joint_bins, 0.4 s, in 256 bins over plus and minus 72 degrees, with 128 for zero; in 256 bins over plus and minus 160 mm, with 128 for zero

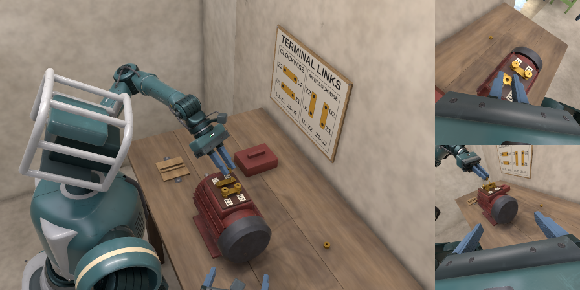R joints -38 49 69 138 -55 69 -39, 297 -291 229, 57 75 -34, 81 -58 7, 110. L joints 108 50 -88 123 -81 52 14, 421 39 235, 32 -64 -70, -89 -45 0, 19. Torso joints 257. Base. Camera 37 -758 1074, 31 70 -65, 92 -40 0

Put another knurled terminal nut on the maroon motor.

128 128 128 128 128 128 128 255 127 126 127 127 126 127 129 0 128 128 128 128
